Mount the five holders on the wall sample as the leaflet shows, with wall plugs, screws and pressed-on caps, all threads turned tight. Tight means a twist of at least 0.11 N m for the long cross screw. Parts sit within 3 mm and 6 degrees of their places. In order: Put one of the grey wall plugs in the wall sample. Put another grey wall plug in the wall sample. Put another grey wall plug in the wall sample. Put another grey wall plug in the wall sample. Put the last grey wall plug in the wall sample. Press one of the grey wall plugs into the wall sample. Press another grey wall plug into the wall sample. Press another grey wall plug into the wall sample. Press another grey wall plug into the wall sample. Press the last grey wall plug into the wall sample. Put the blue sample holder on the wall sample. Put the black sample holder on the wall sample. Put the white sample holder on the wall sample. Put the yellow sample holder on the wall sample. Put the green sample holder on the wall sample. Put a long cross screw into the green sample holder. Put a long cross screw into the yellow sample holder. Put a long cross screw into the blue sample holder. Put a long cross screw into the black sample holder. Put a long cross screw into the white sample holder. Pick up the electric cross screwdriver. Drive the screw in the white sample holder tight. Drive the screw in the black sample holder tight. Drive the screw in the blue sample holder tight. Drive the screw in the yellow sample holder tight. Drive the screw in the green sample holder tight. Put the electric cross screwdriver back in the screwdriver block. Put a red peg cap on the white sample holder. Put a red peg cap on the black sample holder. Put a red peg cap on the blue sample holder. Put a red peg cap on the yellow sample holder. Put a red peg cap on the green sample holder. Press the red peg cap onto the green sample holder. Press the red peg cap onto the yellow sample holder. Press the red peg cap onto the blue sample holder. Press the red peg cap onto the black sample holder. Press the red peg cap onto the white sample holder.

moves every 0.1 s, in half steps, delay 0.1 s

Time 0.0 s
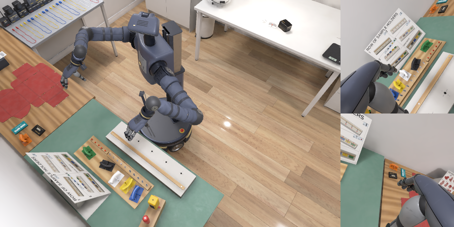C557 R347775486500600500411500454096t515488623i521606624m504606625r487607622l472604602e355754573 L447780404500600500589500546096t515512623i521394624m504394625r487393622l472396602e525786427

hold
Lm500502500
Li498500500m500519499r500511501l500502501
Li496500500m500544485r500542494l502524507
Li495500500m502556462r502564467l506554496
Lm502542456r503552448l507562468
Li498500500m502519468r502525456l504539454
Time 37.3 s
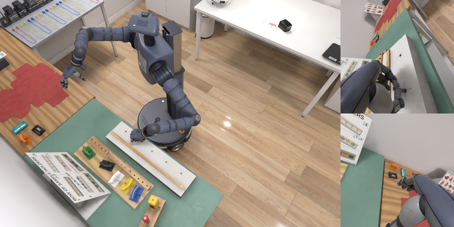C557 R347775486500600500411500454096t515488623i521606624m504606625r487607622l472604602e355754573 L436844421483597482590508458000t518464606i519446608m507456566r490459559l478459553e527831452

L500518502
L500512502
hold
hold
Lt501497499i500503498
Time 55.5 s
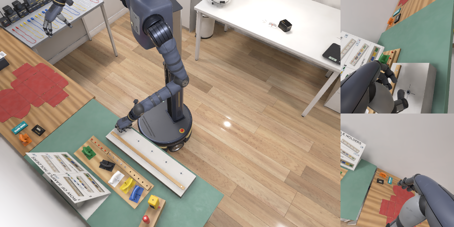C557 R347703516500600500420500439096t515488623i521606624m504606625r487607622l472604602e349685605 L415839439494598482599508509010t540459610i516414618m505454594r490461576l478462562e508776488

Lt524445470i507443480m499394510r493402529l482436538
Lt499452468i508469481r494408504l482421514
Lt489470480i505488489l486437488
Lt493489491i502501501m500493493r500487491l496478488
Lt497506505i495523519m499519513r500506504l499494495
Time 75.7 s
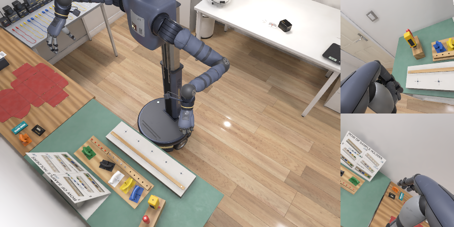C557 R363703484500600500440500420096t515488623i521606624m504606625r487607622l472604602e340685566 L513773400500600500509500600000t521456580i518453624m506456574r490460566l478462560e567743489

B500500562
B500500565
L500500500500498500500 B500500568
B500500571
B500500574
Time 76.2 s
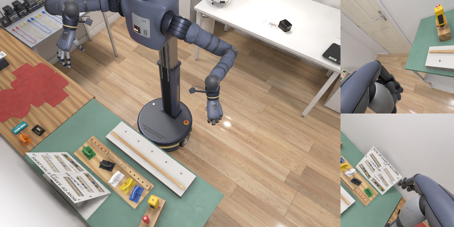C557 R384703459500600500462500408096t515488623i521606624m504606625r487607622l472604602e341684532 L550773416500600500483500599000t521456580i518453624m506456574r490460566l478462560e580743515

R502500500 L502500502 B500500576
B500500578
B500500580
B500500582
B500500583
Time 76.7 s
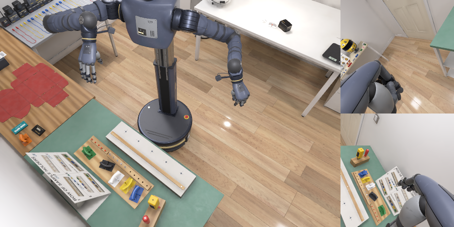C557 R420703435500600501494501400096t515488623i521606624m504606625r487607622l472604602e354684494 L592773449500600500452500588000t521456580i518453624m506456574r490460566l478462560e587743549

B500500584
B500500585
B500500585
B500500585
B500500586
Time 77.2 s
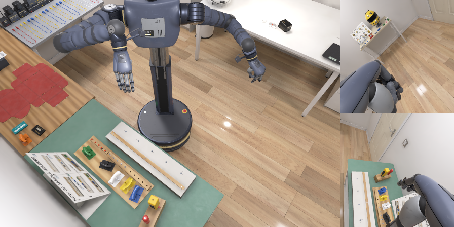C557 R457703426500600501523501403096t515488623i521606624m504606625r487607622l472604602e380684460 L617773488500600500429500570000t521456580i518453624m506456574r490460566l478462560e583743587

B499500586
B499500584
B500500583
B501500582
B500500581
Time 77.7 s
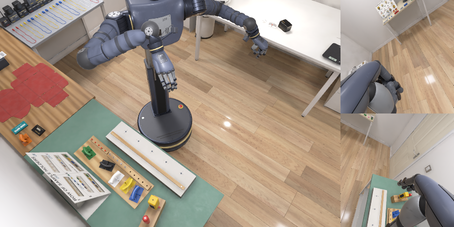C557 R499703428500600500553500415096t515488623i521606624m504606625r487607622l472604602e415684436 L631773539500600500410500543000t521456580i518453624m506456574r490460566l478462560e567743621

B500500579
B500500577
B500500574
B500500572
B500500569
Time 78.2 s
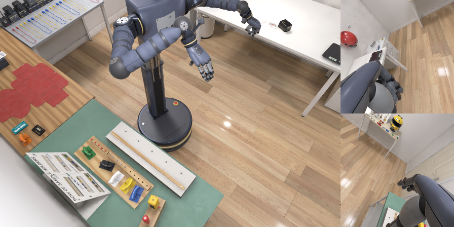C557 R535703442500600500576501434096t515488623i521606624m504606625r487607622l472604602e452684424 L629773586500600500401500515000t521456580i518453624m506456574r490460566l478462560e544743646

B500500565
B500500562
B500500559
L500500498 B500500555
B500500551
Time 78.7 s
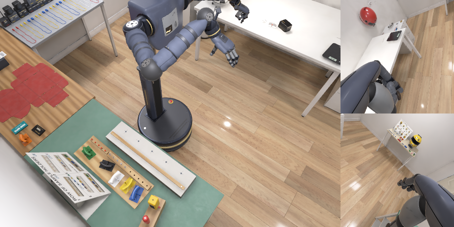C557 R562703462500600500590500456096t515488623i521606624m504606625r487607622l472604602e483684423 L615773626500600500401500489000t521456580i518453624m506456574r490460566l478462560e521743660

R498500498 B500500547
B500500543
B500500539
B500500534
L500498498 B500500529
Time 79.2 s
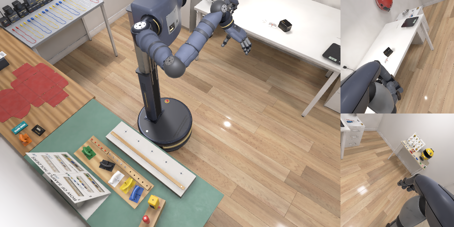C557 R575703477500600500595500470096t515488623i521606624m504606625r487607622l472604602e504685427 L603773647500600500403500474000t521456580i518453624m506456574r490460566l478462560e503743667

B500500525
B500500520
R498500498 B500500515
L500500498500502500500 B500500510
B500500506
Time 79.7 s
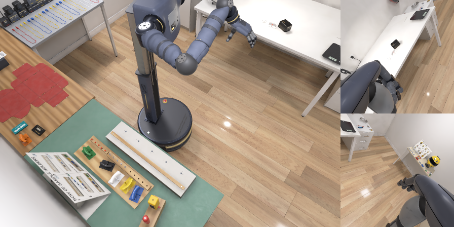C557 R581703485500600500598500478096t515488623i521606624m504606625r487607622l472604602e512685429 L595773657500600500406500467000t521456580i518453624m506456574r490460566l478462560e495743669

B501500500
R500500498 B505500491
B511500482
B517500472
R506502492500500500500 L506500494 B523500464
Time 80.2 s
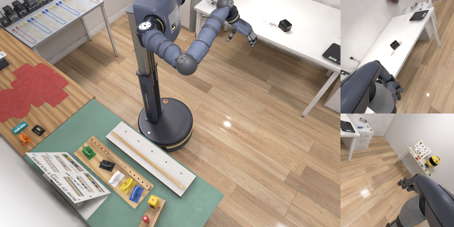C557 R581703479500600500597500474096t515488623i521606624m504606625r487607622l472604602e511685426 L603773650501600499404500471000t521456580i518453624m506456574r490460566l478462560e504743666

L506500492 B528499455
L504500494 B533499447
B537498442
L500500496 B541498436
R498502496 B545497431
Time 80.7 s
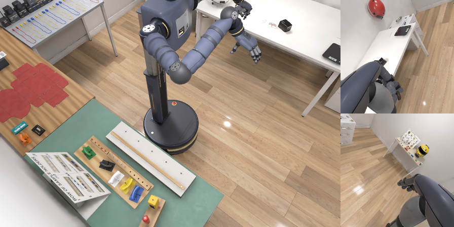C557 R581703453500600500590500457096t515488623i521606624m504606625r487607622l472604602e500685412 L633773617500600500401500489000t521456580i518453624m506456574r490460566l478462560e543743648

B547497427
B549497423
R498500496 B551496421
L498498498 B552496419
B552496421
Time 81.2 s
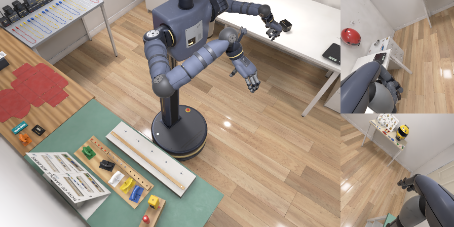C557 R568703407500600500572500431096t515488623i521606624m504606625r487607622l472604602e480685395 L670773546500600500402500521000t521456580i518453624m506456574r490460566l478462560e591743608

B551496422
B549496423
B548496427
B546497431
B542497436
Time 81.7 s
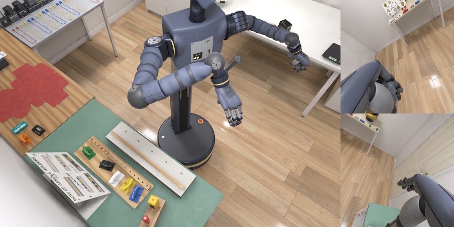C557 R547703374500600500551500414096t515488623i521606624m504606625r487607622l472604602e457685386 L682773482500600500411500546000t521456580i518453624m506456574r490460566l478462560e625743558

L498498502 B538497441
B534498449
L498498506 B529498457
R502498506 B524499464
B518499472
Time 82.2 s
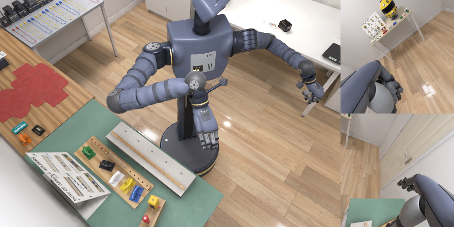C557 R525703353500600500532500405096t515488623i521606624m504606625r487607622l472604602e441685383 L679773431500600500423500563000t521456580i518453624m506456574r490460566l478462560e638743520

B513499481
L502498506 B507499489
R502498504 L502498508
B500499497
L500500504 B501499496
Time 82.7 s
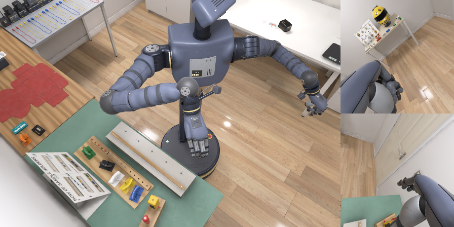C557 R520703349500600500528500404096t515488623i521606624m504606625r487607622l472604602e438685383 L677773420500600500426500567000t521456580i518453624m506456574r490460566l478462560e640743513

B503499494
B504499494
B504499493
B505499492
R500498504 B506499491
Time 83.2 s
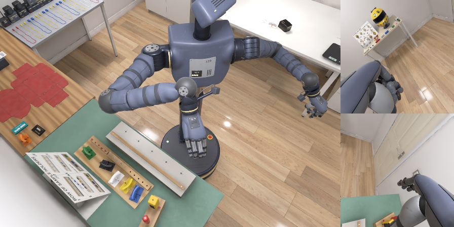C557 R516703347500600500525500403096t515488623i521606624m504606625r487607622l472604602e436685383 L676773413500600500428500569000t521456580i518453624m506456574r490460566l478462560e641743508

B507499491
B507499490
B508499489
B509499487
B509499487
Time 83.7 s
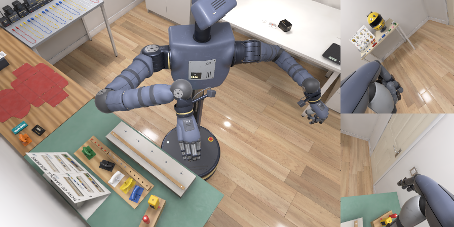C557 R512703345500600500521500402096t515488623i521606624m504606625r487607622l472604602e432685383 L673773404500600500430500572000t521456580i518453624m506456574r490460566l478462560e642743498

B509499487
B510499486
B510499485
B510499485
B511499485
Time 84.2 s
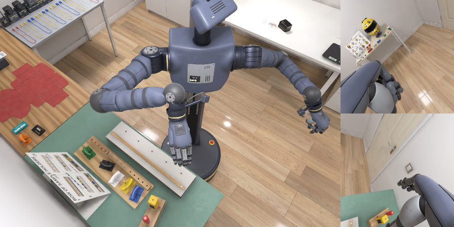C557 R504703340500600500516500401096t515488623i521606624m504606625r487607622l472604602e426685384 L669773390500600500435500576000t521456580i518453624m506456574r490460566l478462560e644743486

B511499485
B510499485
B510499485
B510499485
B510499486
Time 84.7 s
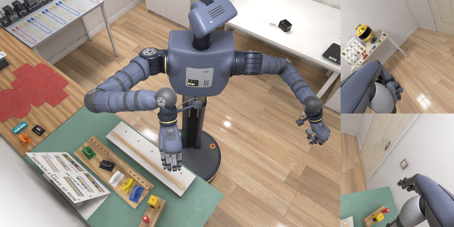C557 R496703336500600500509500400096t515488623i521606624m504606625r487607622l472604602e421685385 L663773375500600500440500580000t521456580i518453624m506456574r490460566l478462560e644743473

B509499487
B509499487
B509499487
B508499489
B507499490
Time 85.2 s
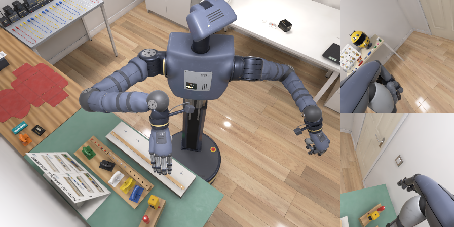C557 R488703333500600500503500400096t515488623i521606624m504606625r487607622l472604602e417685385 L657773362500600500445500583000t521456580i518453624m506456574r490460566l478462560e644743461

B506499490
B506499491
B505499492
B504499493
B503499494
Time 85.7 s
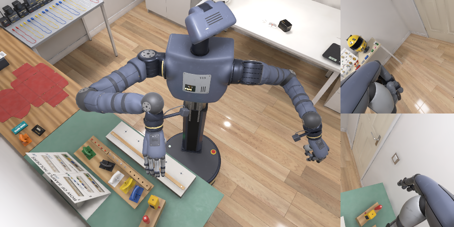C557 R484703331500600500501500400096t515488623i521606624m504606625r487607622l472604602e414685386 L654773355500600500447500585000t521456580i518453624m506456574r490460566l478462560e644743455

B503499495
B502499496
hold
hold
hold
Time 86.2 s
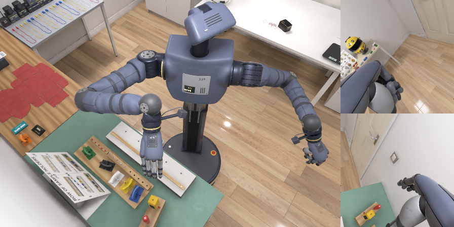C557 R482703330500600500499500400096t515488623i521606624m504606625r487607622l472604602e413685386 L653773353500600500448500585000t521456580i518453624m506456574r490460566l478462560e644743453

B500500500
hold
hold
hold
hold
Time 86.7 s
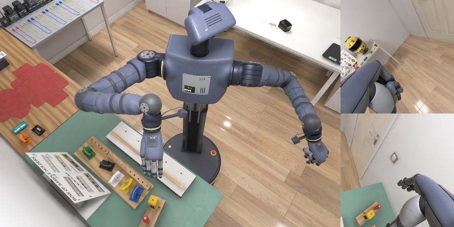C557 R482703330500600500500500400096t515488623i521606624m504606625r487607622l472604602e413685386 L653773353500600500448500585000t521456580i518453624m506456574r490460566l478462560e644743453

hold
hold
hold
hold
hold
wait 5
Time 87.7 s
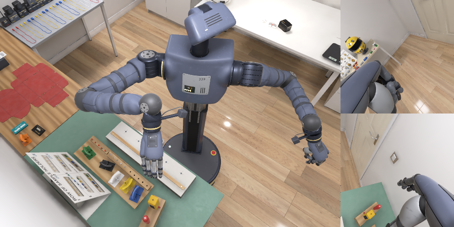C557 R482703331500600500499500400096t515488623i521606624m504606625r487607622l472604602e413685386 L653773353500600500448500585000t521456580i518453624m506456574r490460566l478462560e644743453

hold
Ri501500500r500495501
Rm501500500r500472499l501485506
Ri502500500m502500500r501440477l505454502
Rr502441452l507437478
Rr504465447l506452454
Rr502491467l504480458
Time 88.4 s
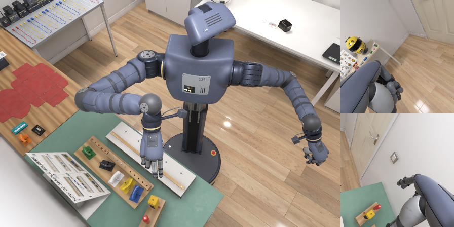C557 R482703331500600500499500400096t515488623i523606624m506606625r490540579l478540584e413685386 L653773353500600500448500585000t521456580i518453624m506456574r490460566l478462560e644743453

Rr500500488l501498479
Rl500501493
R498496500t500506501i501490501m500493500r500500498l501501496
R494490502t500512501i501485501m500488500r500500499
R484504504500504500500t500512501i500486501m500488500
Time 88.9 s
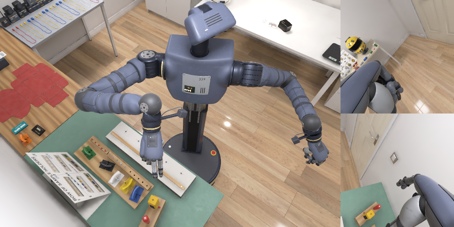C557 R482702331500600500500500400089t515494624i524596626m506600625r490540566l479539560e413684386 L653773353500600500448500585000t521456580i518453624m506456574r490460566l478462560e644743453

R468552507502512500500t500513500i500489500m500488500
R456594509504522500500t500512500i500488500m500488500
R452612507506532498500t500513500i500490500m500488500
R454618507508538498500t500513500i500489500m500488500
R456618507508544498500t500511500i500488500m500488500
